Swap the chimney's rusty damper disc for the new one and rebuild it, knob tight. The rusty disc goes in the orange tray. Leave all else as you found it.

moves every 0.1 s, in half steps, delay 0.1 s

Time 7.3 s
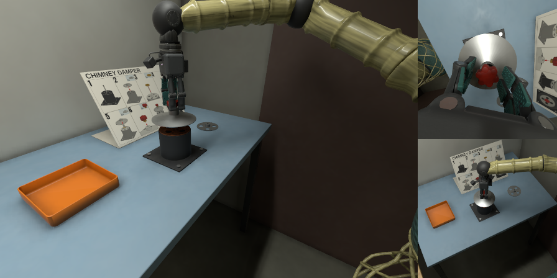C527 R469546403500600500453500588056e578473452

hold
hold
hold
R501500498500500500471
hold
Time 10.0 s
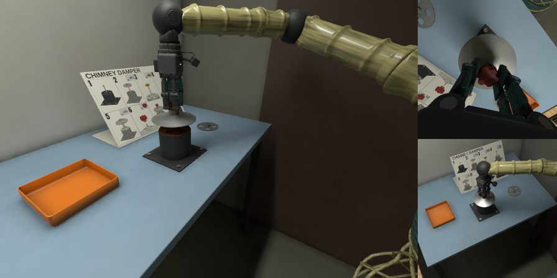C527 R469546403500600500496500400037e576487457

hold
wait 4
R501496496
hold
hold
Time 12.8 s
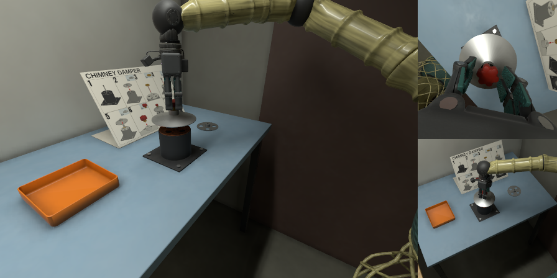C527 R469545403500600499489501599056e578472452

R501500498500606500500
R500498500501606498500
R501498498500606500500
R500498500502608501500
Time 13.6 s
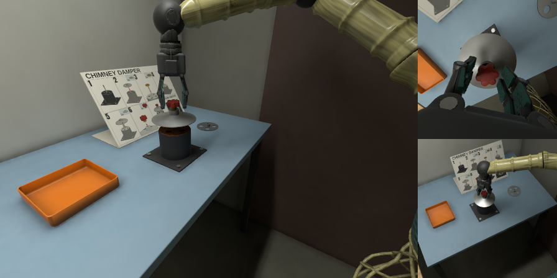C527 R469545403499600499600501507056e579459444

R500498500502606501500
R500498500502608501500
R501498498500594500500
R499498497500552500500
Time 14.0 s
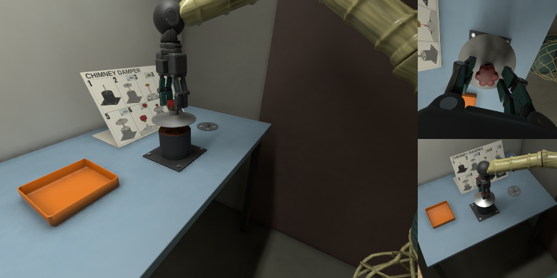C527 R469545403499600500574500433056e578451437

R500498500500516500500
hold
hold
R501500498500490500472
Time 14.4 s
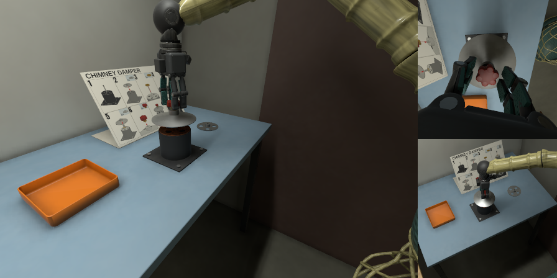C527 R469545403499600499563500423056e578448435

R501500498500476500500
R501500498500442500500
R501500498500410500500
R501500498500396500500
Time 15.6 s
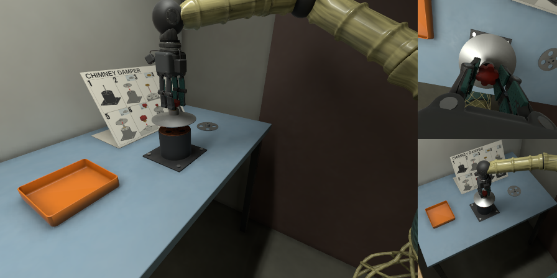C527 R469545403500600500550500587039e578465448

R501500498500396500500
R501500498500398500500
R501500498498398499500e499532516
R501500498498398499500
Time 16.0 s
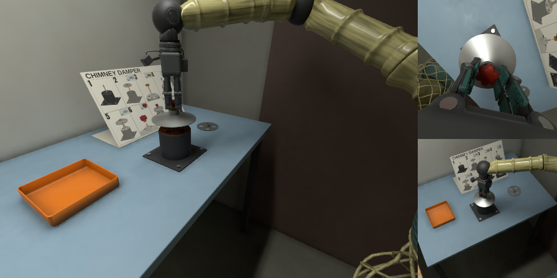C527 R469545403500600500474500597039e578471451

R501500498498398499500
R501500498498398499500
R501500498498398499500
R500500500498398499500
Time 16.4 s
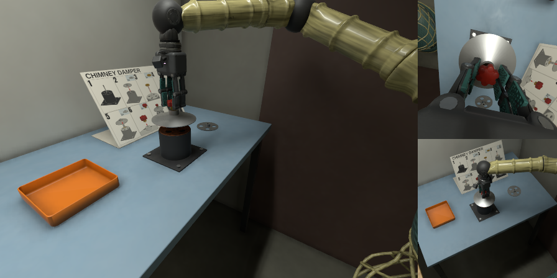C527 R469545403500600500414500551039e578477454

R500500500498398499500
R501500498500398500500
R501500498500398500500
R501500498500398500500
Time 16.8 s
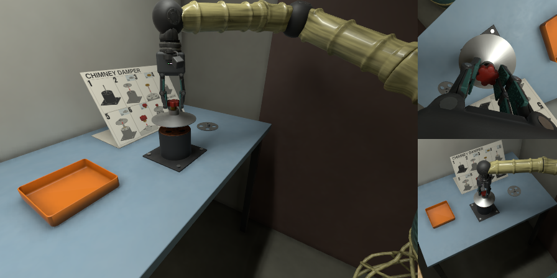C527 R469545403500600500403500476039e577481455

R501500498500398500500
R500500500500398500500
R500502500500398500500
R500502500500398500500e497524508
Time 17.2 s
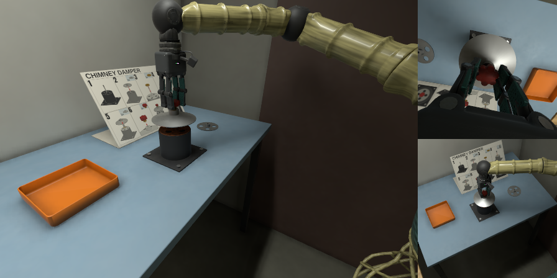C527 R469545403500600500447500415039e577484456

R500502500498398499500
R500502500498408499500
R501502498497446501500
R501502498498482499500
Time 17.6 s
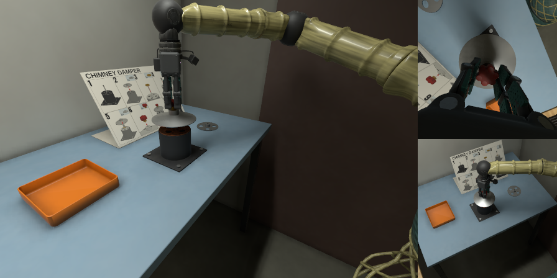C527 R469545403500600500514500401039e576488457

hold
hold
R501500498500500500500
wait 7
R501500498500510500517
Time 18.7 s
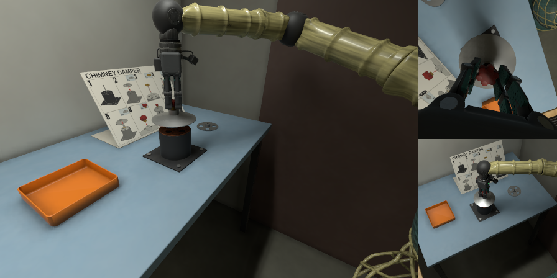C527 R469545403500600500517500401039e576488458

R500502500498524499500
R500502500498556499500
R500500500500586500500
R501498498502600501500
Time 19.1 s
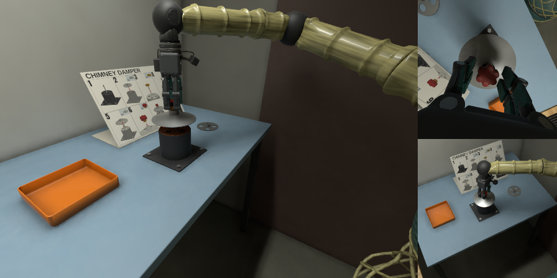C527 R469545403500600499495499400056e577488457

R499496497500602500500
R501498498500602500500
R501500498501602498500
R500500500501602498500e501488496
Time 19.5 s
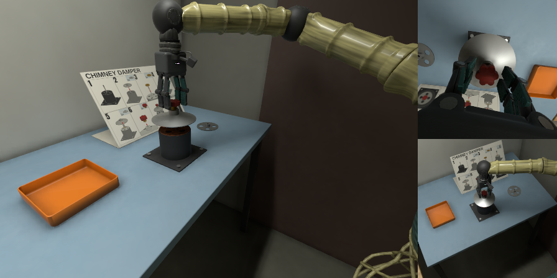C527 R469545403499600500428499431056e577484456

R500498500500602500500
R501500498500602500500
R501498498500600500500
R501498498500600500500
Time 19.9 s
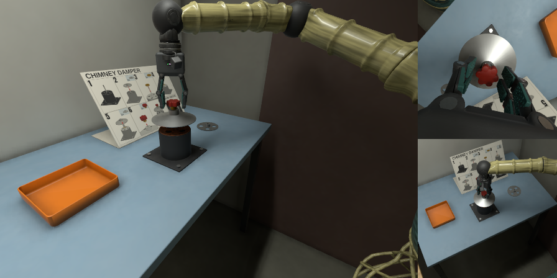C527 R469545403500600499400500502056e577480455

R501498498500602500500
R501498498500602500500
R500500500501602498500e501484492
R500498500501602498500
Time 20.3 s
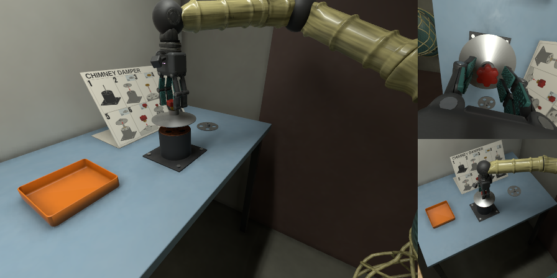C527 R469545403500600499429500571056e578475453

R501498498502602501500
R501498498502602501500
R501498498500602500500
R501500498500602500500
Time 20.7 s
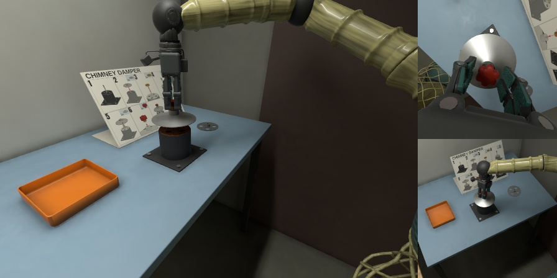C527 R469545403500600500499500600056e578471451

R500500500500604500500
R501498498500606500500
R501498498501606498500e499474483
R501498498501606498500
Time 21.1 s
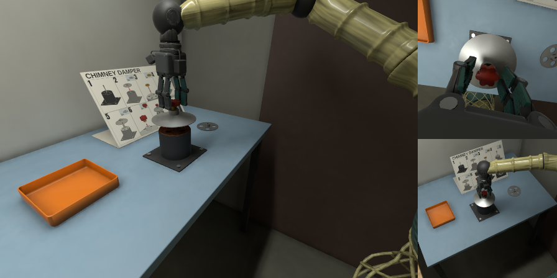C527 R469545403499600499570501571056e578464448

R498500499502606501500
R500498500502606501500
R501498498500606500500
R501498498500608500500
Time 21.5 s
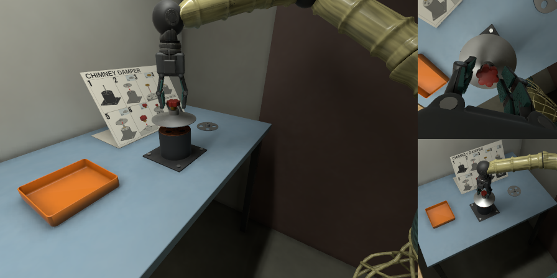C527 R469545403500600500600500499056e578458443

R500498500500608500500
R501498498500596500500e498470474
R501498498501556498500
R500500500501518498500
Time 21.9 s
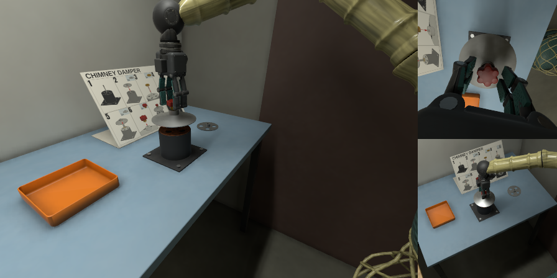C527 R469545403499600499570500428056e578450437

hold
hold
R501500498500490500472
R501500498500476500500
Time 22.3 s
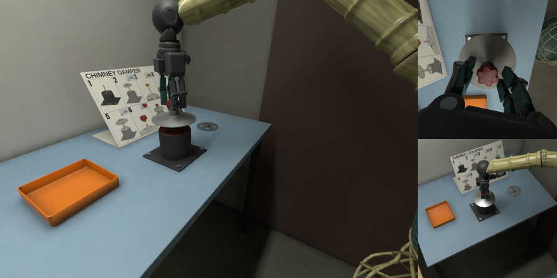C527 R469545403500600500564500423056e578449436

R500500500499444502500
R501500498499410502500
R501500498500394500500
R501500498500392500500
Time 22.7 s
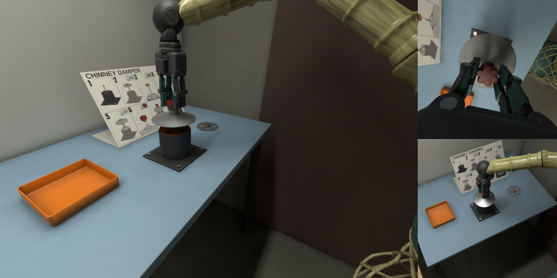C527 R469545403500600499589500455040e578454440

R500500500500392500500
R500500500500392500500
R500500500497394501500
R500500500498394499500
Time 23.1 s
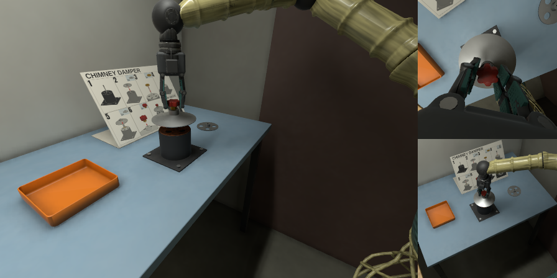C527 R469545403500600500594500534040e578461445

R500500500500392500500
R500500500499392502500
R500500500499396502500
R498500499499398502500
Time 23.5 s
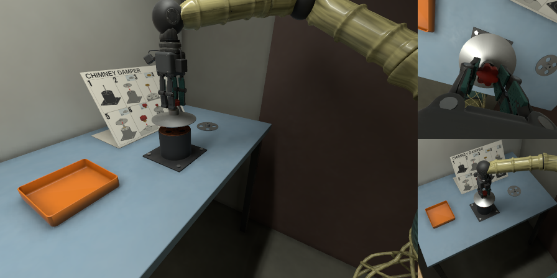C527 R469545403500600500540500591040e578468449

R498500499497398501500
R498500499498398499500
R498500499498398499500
R498500499497398501500
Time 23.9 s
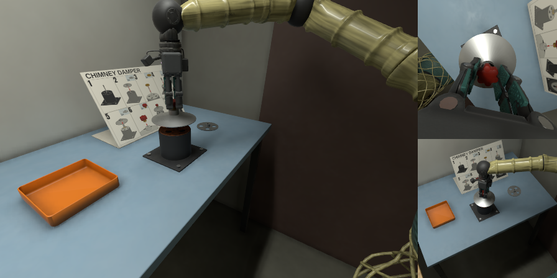C527 R469545403500600500465500594040e578473452

R498500499497398501500
R498500499498398499500e498530512
R499500497498398499500
R499500497498398499500
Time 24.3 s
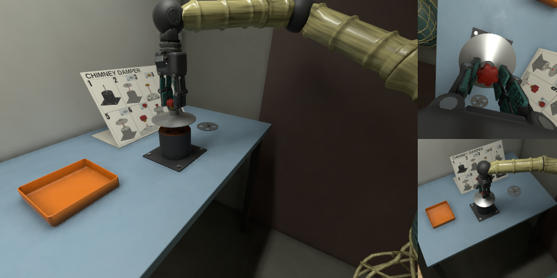C527 R469545403499600500410499543040e578478454

R499500497498398499500
R499500497498398499500
R499500497498398499500
R501500498500398500500
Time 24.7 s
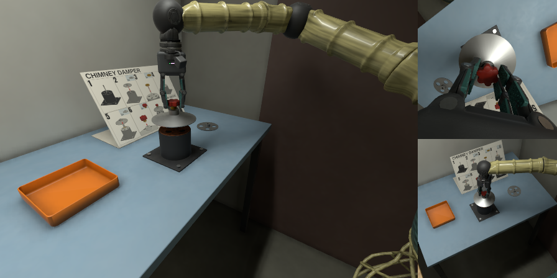C527 R469545403499600500405499468040e577482456

R501500498500398500500
R501500498500398500500
R501500498500398500500
R501500498500398500500
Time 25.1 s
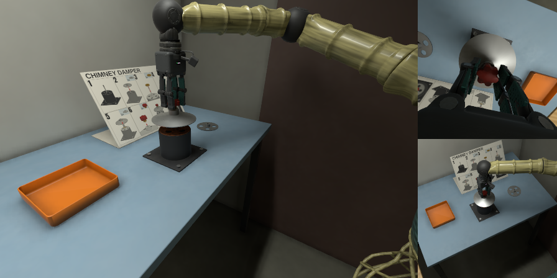C527 R469545403499600500455499411040e577485457

R501500498500408500500
R501500498500444500500
hold
hold
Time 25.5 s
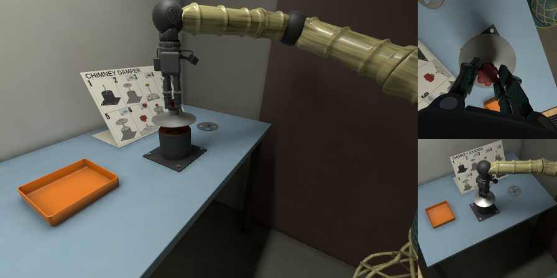C527 R469545403500600500516500401040e576488457

R501500498500502500516
R501500498500508500500
R501500498500522500500e499504502
R501500498500556500500
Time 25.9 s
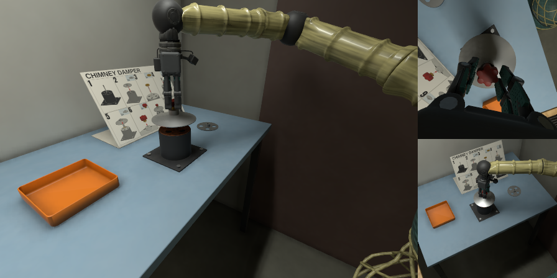C527 R469545403500600500514500401055e576488457

R500500500500586500500
R501498498500598500500
R501498498500602500500
R501498498500602500500
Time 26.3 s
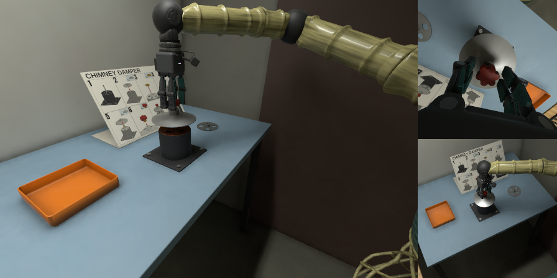C527 R469545403500600499459499409056e577486457

R501498498501602498500
R500498500501602498500e501490496
R500498500500602500500
R502500501500602500500
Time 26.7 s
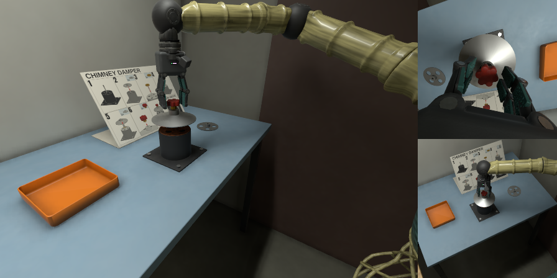C527 R469545403500600500407500463056e577482456

R501500498500602500500
R499498497500602500500
R501498498501602498500
R501498498500602500500
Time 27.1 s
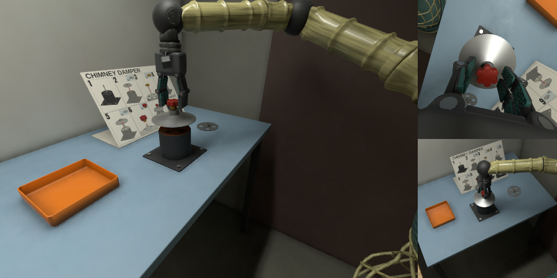C527 R469545403500600499408500539056e577479455

R501498498502600501500
R500500500503600499500
R500498500500602500500
R501500498500602500500
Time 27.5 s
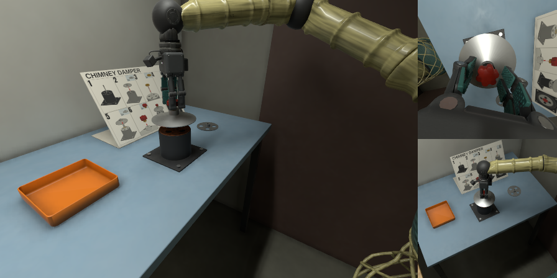C527 R469545403500600500461500592056e578473452

R501498498500602500500e501480490
R501498498500602500500
R500498500500604500500
R500498500500606500500
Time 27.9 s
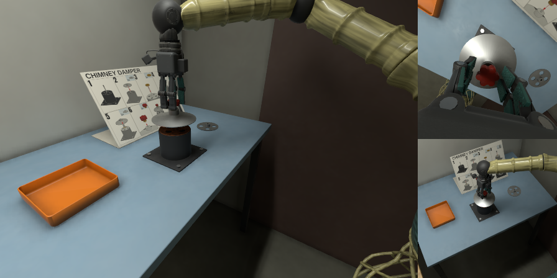C527 R469545403500600499537501593056e578469450

R501500498500606500500
R501500498503606499500
R501500498501608498500e498472480
R501498498500608500500
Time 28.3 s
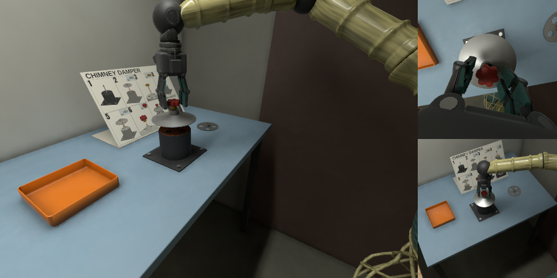C527 R469545403500600500592500538056e578462446

R500498500500606500500
R501498498500606500500
R499498497503606499500
R500498500503596499500
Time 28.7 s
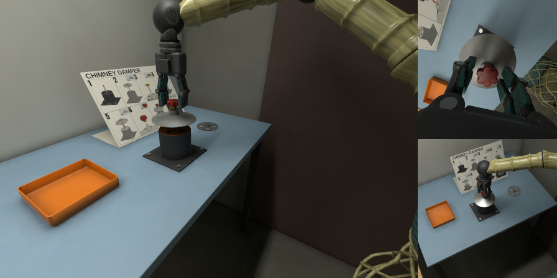C527 R469545403499600499591500459056e579455441

R500498500500558500500
hold
R500500500500502500500
hold
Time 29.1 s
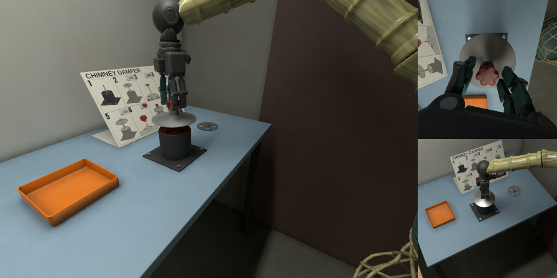C527 R469545403500600499563500423056e578449436

hold
R501498498500490500472
R500500500500476500500
R500502500500444500500
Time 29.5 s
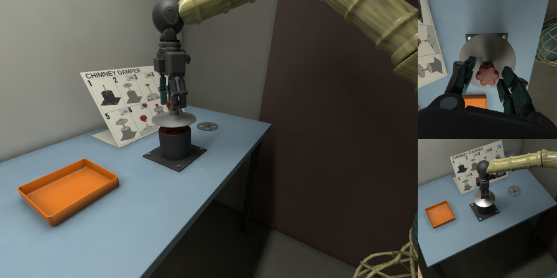C527 R469545403500600500566500425055e578450436

R500500500500410500500
R500500500500394500500
R500502500499392502500
R500502500499392502500
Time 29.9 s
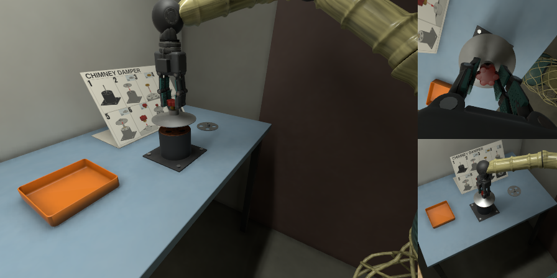C527 R469545403500600500596500473040e578455441

R500502500500392500500
R498502499498392499500e499542527
R498502499497392501500
R498500499497392501500
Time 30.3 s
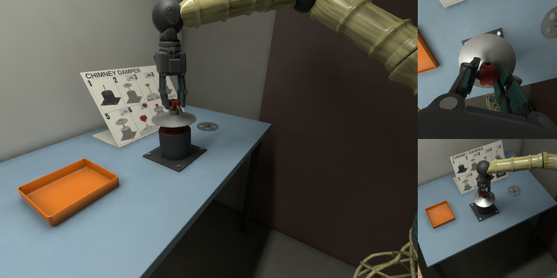C527 R469545403500600500586500551040e578463447

R500500500499392502500
R498500499497394501500
R498500499498396499500
R498500499497398501500
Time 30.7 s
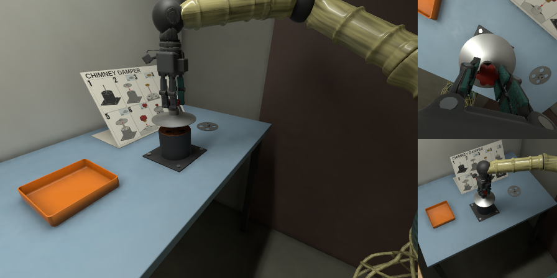C527 R469545403500600500522500597040e578470450

R498500499497398501500
R498500499498398499500
R498500499498398499500
R499500497498396499500
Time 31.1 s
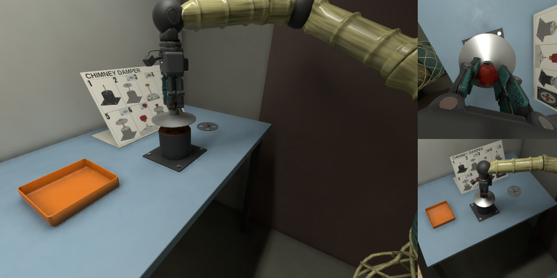C527 R469544403500600501448499585040e578474453

R499500497498398499500
R499500497498398499500
R499500497498398499500
R499500497498398499500e497528509
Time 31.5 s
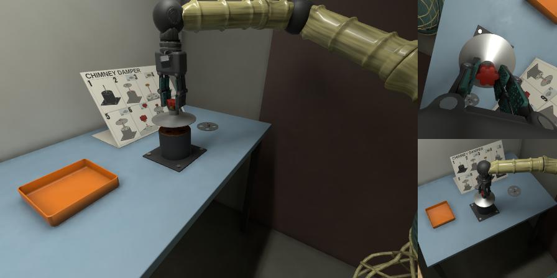C527 R469544403499600500403499525040e578479455

R501500498500398500500
R501500498500398500500
R501500498500398500500
R501500498500398500500
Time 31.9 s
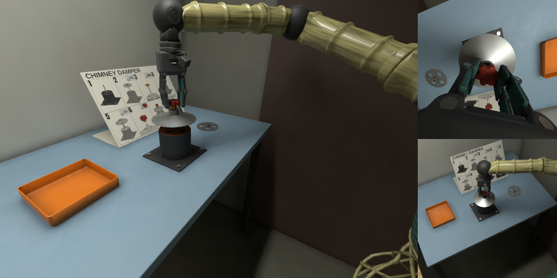C527 R469544403499600500413499450040e577484456

R501500498500398500500
R501500498500398500500
R501500498500398500500
R501500498500408500500
